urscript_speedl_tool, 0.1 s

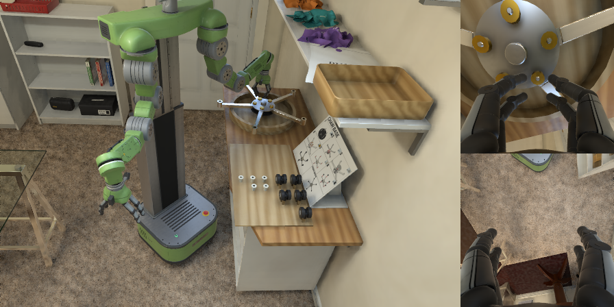R -342 1002 785, 0 100 0, 98 0 -20, 126, tips 18 -74 147, 18 74 147, -18 74 147, -18 -74 147. L 277 1081 1861, 0 100 0, -94 0 33, 33, tips 18 25 146, 18 -25 147, -18 -24 146, -18 24 146. Base. Camera 1978, 5 65 76, 100 -7 0

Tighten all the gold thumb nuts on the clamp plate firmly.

speedl(in_tool([0.000, 0.000, 0.000, 0.00, 0.00, 0.00]), a=5) # right
rq_move(0) # right
set_thumb([0.000, 0.000, 0.000]) # right
set_index([0.000, 0.000, 0.000]) # right
set_middle([0.000, 0.000, 0.000]) # right
set_ring([0.000, 0.000, 0.000]) # right
speedl(in_tool([-0.001, 0.028, 0.005, -0.03, -0.02, -1.85]), a=5) # left
rq_move(188) # left
set_thumb([0.000, 0.000, 0.000]) # left
set_index([0.000, 0.000, 0.000]) # left
set_middle([0.000, 0.000, 0.000]) # left
set_ring([0.000, 0.000, 0.000]) # left
set_base([0.000, 0.000, 0.00])
